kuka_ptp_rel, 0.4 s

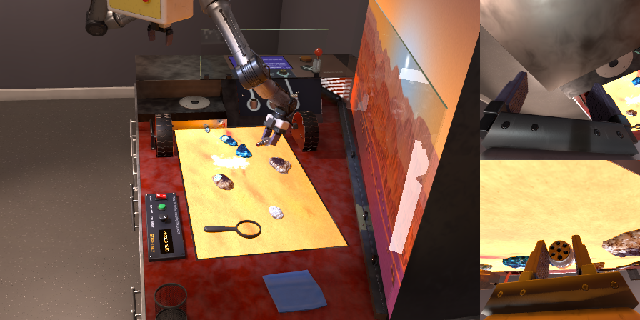R joints -15 43 -13 75 53 -81 14, 183 -488 795, -42 14 -90, -31 -95 0, 38. L joints 12 39 -46 143 39 -115 68, 257 176 1077, 0 0 -100, 0 -100 0, 94. Torso joints 571. Base. Camera -1453 -1317 1757, 74 44 -50, 54 -84 6

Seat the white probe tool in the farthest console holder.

R: PTP_REL {A1 -14.28, A2 4.88, A3 11.00, A4 19.29, A5 6.11, A6 9.76, A7 -2.99}
R: GRIP(0.0)
L: PTP_REL {A1 0.01, A2 0.13, A3 0.12, A4 0.03, A5 0.11, A6 0.01, A7 -0.05}
SET_base({forward -0.2, left -0.2, turn_left 0.00})
